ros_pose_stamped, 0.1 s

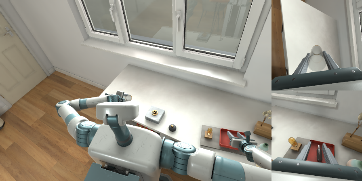R 460 -520 123, 74 20 -64, 15 -98 -13, 50. L 605 311 135, 67 1 -74, 74 -14 66, 58. Camera -223 -262 1260, 60 33 -73, 31 -93 -17
right_pose: {position: {x: 0.4599, y: -0.5201, z: 0.1233}, orientation: {x: -0.905, y: -0.044, z: -0.415, w: 0.090}}
right_gripper: {position: 0.0501}
left_pose: {position: {x: 0.6045, y: 0.3112, z: 0.1352}, orientation: {x: 0.705, y: 0.612, z: 0.274, w: 0.231}}
left_gripper: {position: 0.0578}

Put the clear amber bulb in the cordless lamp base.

right_pose: {position: {x: 0.4618, y: -0.5104, z: 0.1330}, orientation: {x: -0.922, y: -0.004, z: -0.372, w: 0.102}}
left_pose: {position: {x: 0.6042, y: 0.3112, z: 0.1356}, orientation: {x: 0.705, y: 0.612, z: 0.274, w: 0.232}}
left_gripper: {position: 0.0498}
